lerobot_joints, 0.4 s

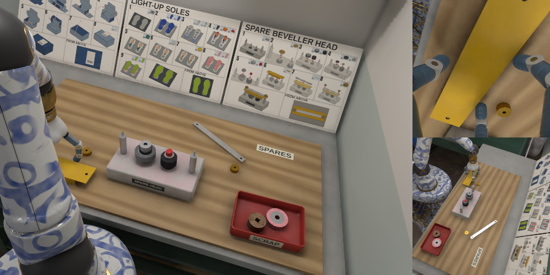R joints -47 15 -11 122 5 43 33, 351 224 42, -1 1 -100, 100 -1 -1, 89, tips 0 -53 147, 46 27 147, -46 26 147. Torso joints 487. Base. Camera -146 -237 721, 73 10 -67, 25 -96 13
{"j1.pos": -47.2, "j2.pos": 14.7, "j3.pos": -11.2, "j4.pos": 122.4, "j5.pos": 4.9, "j6.pos": 43.3, "j7.pos": 33.4, "grip.pos": 63, "thumb_x.pos": 0.0, "thumb_y.pos": -52.5, "thumb_z.pos": 146.8, "index_x.pos": 45.6, "index_y.pos": 26.6, "index_z.pos": 146.9, "middle_x.pos": -45.6, "middle_y.pos": 26.1, "middle_z.pos": 146.7, "t1.pos": 487.3, "forward.pos": 0.0, "left.pos": 0.0, "turn_left.pos": 0.0}

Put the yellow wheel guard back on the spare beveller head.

{"j1.pos": -46.7, "j2.pos": 16.0, "j3.pos": -10.7, "j4.pos": 123.5, "j5.pos": 5.5, "j6.pos": 40.6, "j7.pos": 32.4, "grip.pos": 63, "thumb_x.pos": 0.0, "thumb_y.pos": -53.1, "thumb_z.pos": 146.8, "index_x.pos": 46.3, "index_y.pos": 26.3, "index_z.pos": 146.9, "middle_x.pos": -45.4, "middle_y.pos": 26.6, "middle_z.pos": 146.7, "t1.pos": 487.3, "forward.pos": 0.0, "left.pos": 0.0, "turn_left.pos": 0.0}
